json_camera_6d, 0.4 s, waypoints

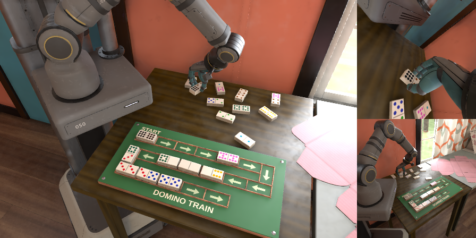R 65 -110 933, 2 70 71, -66 -52 54, 23, tips 12 20 104, 18 56 106, 3 57 105. Base. Camera 637, -2 -70 -71
{"arm": {"position": [0.065, -0.110, 0.933], "rotation": [-0.750, 0.478, -0.457, -0.661, -0.525, 0.536], "gripper": 0.023, "thumb": [0.012, 0.020, 0.104], "index": [0.018, 0.056, 0.106], "middle": [0.003, 0.057, 0.105]}, "base": [0.000, 0.000, 0.000]}

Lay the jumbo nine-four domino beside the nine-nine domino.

{"arm": {"position": [0.024, -0.056, 0.864], "rotation": [-0.957, 0.216, -0.193, -0.290, -0.675, 0.679], "gripper": 0.008, "thumb": [0.013, 0.034, 0.100], "index": [0.017, 0.046, 0.102], "middle": [0.003, 0.053, 0.104]}, "base": [0.000, 0.000, 0.000]}
